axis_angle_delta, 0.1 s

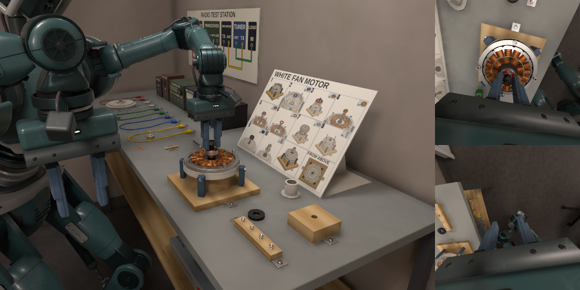R 360 -326 200, 1 0 -100, -70 -71 -1, 40. L 444 107 129, 0 2 -100, -78 -63 -1, 21. Base. Camera 622 -674 436, -19 91 -36, 98 20 0

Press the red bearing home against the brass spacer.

left position: 0.0 0.0 -0.4
base: 0.0 0.0 0.0
